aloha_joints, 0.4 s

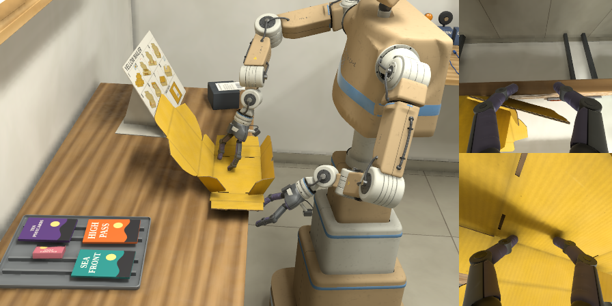R joints 81 6 -118 79 -44 -22 48, 459 -71 19, 35 15 -92, -39 92 0, 60, tips 0 -38 146, 0 38 147. L joints 18 37 -91 105 58 -48 -54, 371 211 -6, 79 -6 -62, 8 100 0, 60, tips 0 39 146, 0 -38 146. Torso joints 557. Base. Camera 597 1700 1048, -7 -87 -49, -100 7 3
[0.321, 0.649, -1.591, 1.833, 1.010, -0.829, -0.944, 0.48, 0.000, 0.039, 0.146, 0.000, -0.038, 0.146, 1.405, 0.107, -2.058, 1.377, -0.774, -0.379, 0.831, 0.47, 0.000, -0.038, 0.146, 0.000, 0.038, 0.147, 0.557, 0.000, 0.000, 0.000]

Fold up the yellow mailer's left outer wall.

[0.457, 0.841, -1.532, 2.065, 0.578, -0.889, -0.702, 0.48, 0.000, 0.039, 0.146, 0.000, -0.039, 0.147, 1.387, 0.099, -2.072, 1.351, -0.763, -0.370, 0.812, 0.59, 0.000, -0.044, 0.147, 0.000, 0.047, 0.149, 0.556, 0.000, 0.000, -0.001]
